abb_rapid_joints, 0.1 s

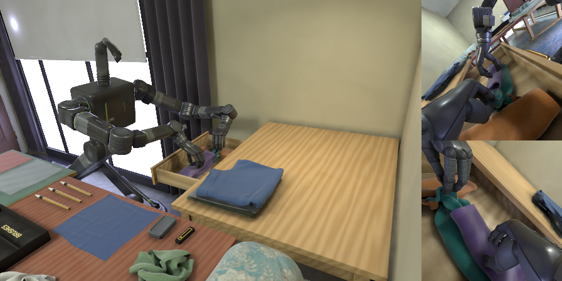R joints 85 3 -98 89 -143 75 -95, 511 111 708, 1 0 -100, 98 18 1, 30, tips 15 24 125, 21 69 125, 4 69 125, -13 70 122, -28 72 109. L joints 51 42 -25 67 99 -92 -82, 532 295 728, 1 -25 -97, -3 97 -25, 0, tips 14 -52 119, 23 -57 126, 3 -55 125, -13 -51 122, -27 -52 110. Torso joints 173. Base. Camera 1313 -963 1413, -50 77 -40, 85 52 -7
T_ROB_R: MoveAbsJ [84.8,3.4,-97.5,88.9,-143.3,75.4,-94.7], vmax, fine, tool0;
T_ROB_R: g_MoveTo 29.9;
T_ROB_R: Set_thumb [14.9,24.5,124.7];
T_ROB_R: Set_index [21.2,69.5,125.0];
T_ROB_R: Set_middle [3.9,69.4,125.3];
T_ROB_R: Set_ring [-12.7,69.9,121.6];
T_ROB_R: Set_little [-27.7,72.1,109.2];
T_ROB_L: MoveAbsJ [51.3,42.2,-25.2,66.8,99.2,-91.7,-82.2], vmax, fine, tool0;
T_ROB_L: g_MoveTo 0.0;
T_ROB_L: Set_thumb [13.9,-52.1,118.9];
T_ROB_L: Set_index [23.0,-57.4,126.0];
T_ROB_L: Set_middle [3.1,-54.9,124.7];
T_ROB_L: Set_ring [-12.6,-50.8,121.8];
T_ROB_L: Set_little [-27.1,-52.4,109.6];
Set_torso [172.8];
Set_base [0.0,0.0,0.0];

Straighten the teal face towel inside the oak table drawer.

T_ROB_R: MoveAbsJ [84.7,3.4,-97.6,88.9,-143.3,75.4,-94.7], vmax, fine, tool0;
T_ROB_R: g_MoveTo 31.0;
T_ROB_R: Set_thumb [15.1,24.0,124.4];
T_ROB_R: Set_index [21.7,69.4,125.0];
T_ROB_R: Set_middle [3.8,69.3,125.5];
T_ROB_R: Set_ring [-12.7,70.7,121.6];
T_ROB_R: Set_little [-27.7,72.5,109.2];
T_ROB_L: MoveAbsJ [50.9,41.4,-23.4,62.2,102.2,-93.1,-86.4], vmax, fine, tool0;
T_ROB_L: Set_thumb [20.3,-77.7,102.1];
T_ROB_L: Set_index [18.9,-31.4,114.0];
T_ROB_L: Set_middle [4.7,-43.9,119.2];
T_ROB_L: Set_ring [-12.5,-50.6,121.6];
T_ROB_L: Set_little [-27.1,-51.4,109.7];
